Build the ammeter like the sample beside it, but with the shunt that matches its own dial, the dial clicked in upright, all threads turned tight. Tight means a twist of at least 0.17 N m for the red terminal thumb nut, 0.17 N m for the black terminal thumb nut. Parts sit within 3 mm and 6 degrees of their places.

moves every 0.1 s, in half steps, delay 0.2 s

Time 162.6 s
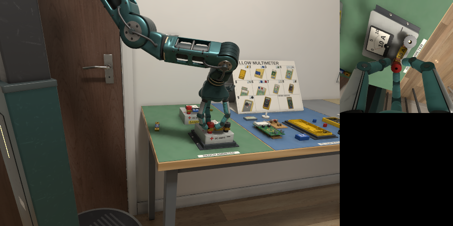C520 R539566408501600500523500403030t500477652i520512652m480512652e480492406

R499498502500476500500t500500499i496498500m504497500
R500500500500538500500t500501500i499500500m501500500
R501500498500586500500t500505498i495497497m506497497
R498500499500608500500t500510497i490494495m511494494
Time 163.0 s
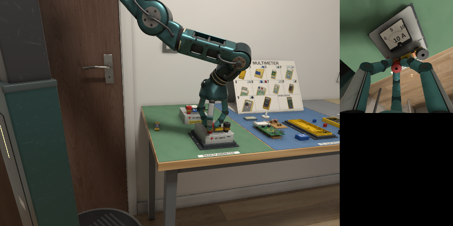C520 R539566409500600500566500425022t500480653i517510653m483510653e488486406

R497500501501612498500t500512494i487492492m514492492
R500500500501614498500i487493493
R500498500500614500500t500511495m512493493
R500498500500614500500i488493494
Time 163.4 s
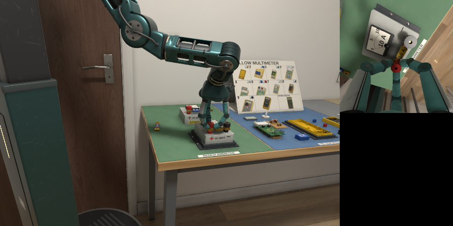C520 R539566408500600500494500400019t500482652i515509652m485509652e473497407

R499498502501614498500t500509496i491494495m510494495
R499498502499610497500t500503498i496498498m504498498
R499498502499606497500t500499500i501500500m499500500
R502498501501572498500t500499500
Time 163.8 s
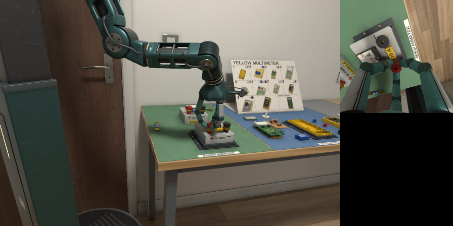C520 R539566408500600500429499430019t500482652i515509652m485509652e463502411

Rt500498500i501501500m499501500
R500500500500472500500t500498500i501501500m498501500
R497500501499424502500t500497500i502501500
R500500500499396502500m498501500
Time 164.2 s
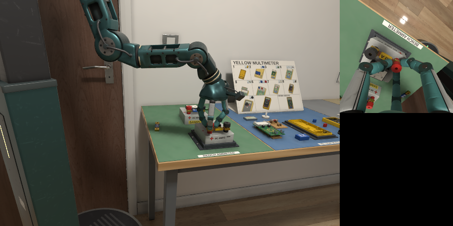C520 R539566409500600500403500474023t500480652i517510652m483510652e457504414

R503500499500388500500i502501500m498501500
R503500499501386498500t500499500m498501500
R500500500502386501500i502501500
R500500500500386500500
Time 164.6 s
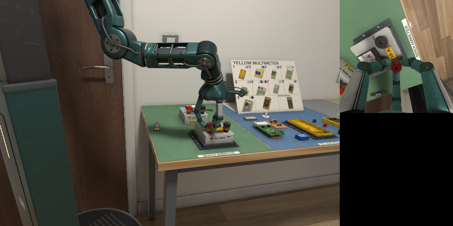C520 R539566409500600499440499420027t500477652i519511652m481511652e464501410

R500498500500386500500t500501500i499500500m501500500
R500500500500388500500t500505500i496498500m504498500
R502498501499390502500
R501498503501420503500t500505500i496498500m504498500
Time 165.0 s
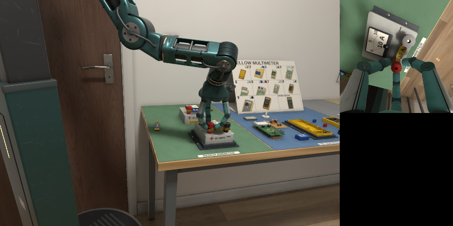C520 R539566408501600500519499402030t500477652i520512652m480512652e479493406

R499498502502464501500t500499500i496498500m504498500
R500500500500492500500t500499500i499499500m501500500
Rt500504498i496498498m506497497
Rt500509497i491495495m510494495
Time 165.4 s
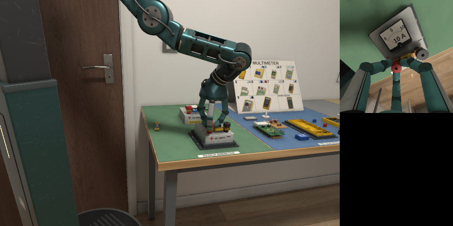C520 R539566409500600501569501427022t500481653i517510653m483510653e490484407

R500500500t500507498i492495496m509495496
Rt500507497i491495495m509495495
R500500500500514500500m510495495
R500500500500556500500
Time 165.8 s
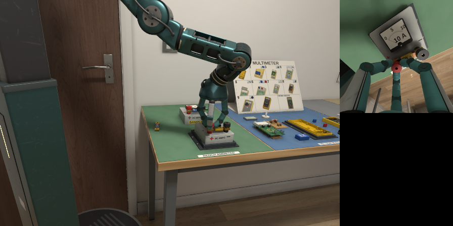C520 R539566409500600500569500427020t500482652i516509652m484509652e491484407

R501500498500594500500
R500498500501610498500i491495496
R500498500501614498500t500508496i490494495m511494494
R500500500500614500500t500509496i488494494m513493493
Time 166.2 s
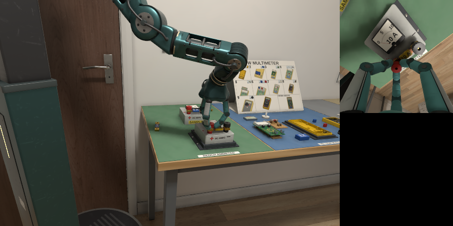C520 R539566409500600500529500404019t500482652i516509652m484509652e480492406

R500500500500612500500t500510496i487493494m514493493
R497498501500612500500
R497498501500612500500t500506497i492496496m509495496
R499500502498612499500t500501499i498499499m502499499
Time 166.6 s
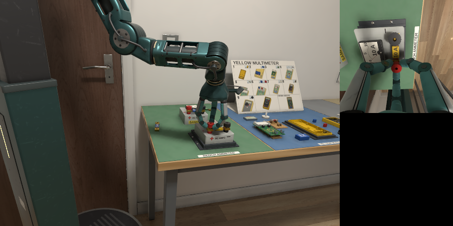C520 R539566409500600500457500410019t500482652i515509652m484509652e468499408

R502498501499600497500t500499500i501500500m499500500
R502498501499560497500t500499500i501501500m499501500
R501500503501510498500t500498500i502501500m499501500
R500502500500454500500t500497499i502501499m498501499
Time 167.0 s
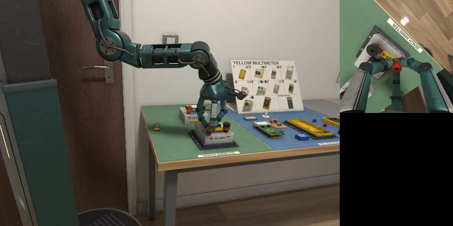C520 R539566408500600499406500467021t500481652i516510652m483510653e457504413

R498502499499414502500t500497500i502501499
R500500500499394502500m498501500
R500500500502388501500t500498500m498501500
R501498498502386501500t500498501i501501501
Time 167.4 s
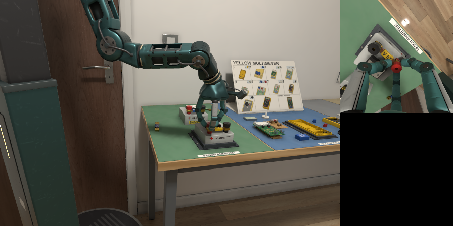C520 R539566409500600499422499438027t500478652i519511652m481511652e462502411

R503498499500386500500
R502500501500386500500
R500500500500386500500t500502500i498499500m502499500
R500500500500386500500t500505500i495497500m503498501
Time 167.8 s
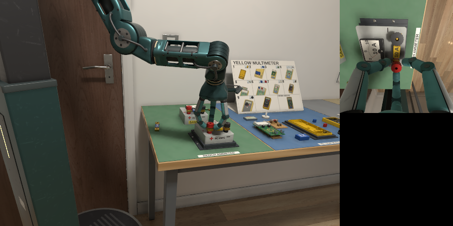C520 R539566408501600499494499400031t500476653i521512653m480512652e477495407

R502498501502394501500t500505500
R501498503501434503500t500505500i495497500m504498500
R499498502499484502500t500501500i495497500m505497500
R498500499500542500500i495497500m501499500
